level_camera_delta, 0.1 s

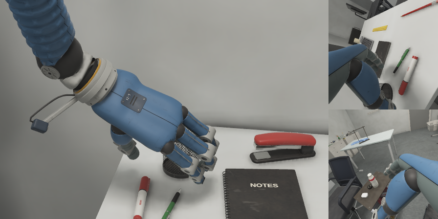R -317 469 378, 73 67 -11, -20 5 -98, 154, tips 26 -17 196, 37 167 199, 7 168 200, -22 168 194. L -10 630 924, 24 86 46, -88 -1 47, 130, tips 26 3 198, 37 -152 199, 7 -153 199, -22 -154 194. Camera 696, -1 48 88, 100 2 0

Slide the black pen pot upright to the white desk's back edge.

R501500501500500500500 L510512519499500500500t500500500i500500500m500500500r500500500
